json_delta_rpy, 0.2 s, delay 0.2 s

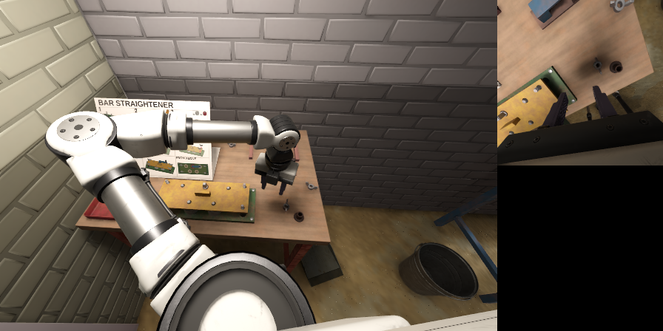R 567 -131 129, 0 0 -100, -50 -87 0, 47. Base. Camera 247 -10 629, 64 -9 -76, -13 -99 0

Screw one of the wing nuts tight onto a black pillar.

{"arm": {"position": {"x": -3.1, "y": -18.5, "z": -17.2}, "rotation": {"roll": -0.4, "pitch": 0.1, "yaw": 7.7}}}
